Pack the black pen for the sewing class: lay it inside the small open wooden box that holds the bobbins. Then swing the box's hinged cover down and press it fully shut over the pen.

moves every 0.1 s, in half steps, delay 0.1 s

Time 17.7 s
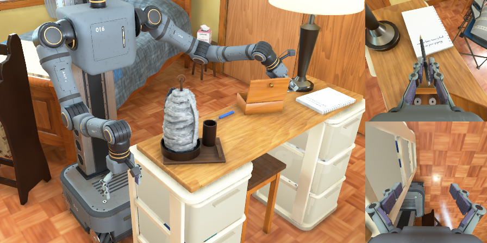C530 R449703489500600500422500437106e400667549 L618665615569572511522493403012e520644662

R498458501e502450499 Le488468495
R498460501e500454500 Le488470493
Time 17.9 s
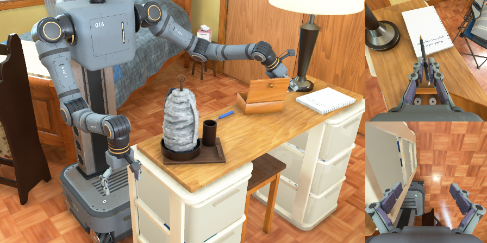C530 R450699489500600500422500437106e400662550 L618665615569572511522493403012e519641662

R498464501e502460499 Le490476493
R498468501e502468499 Le492480494
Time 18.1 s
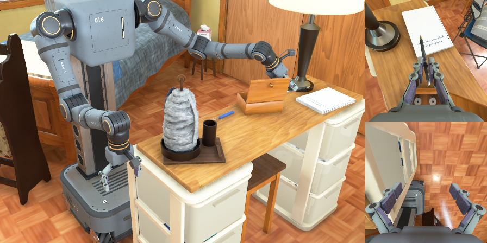C530 R450695489500600500422500437106e400658550 L618665615569572511522493403012e518638662

R498474501e501474498 Le494484493
R498478501e501480498 L498494501
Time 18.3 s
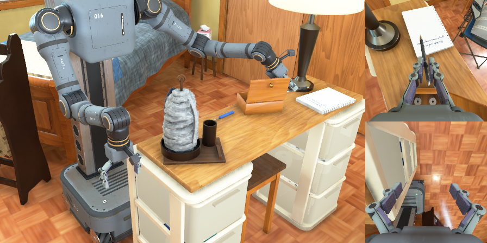C530 R450692489500600500422500437106e400655550 L618665615569572511522493403012e517636661

R498484501e501484498
R498488501
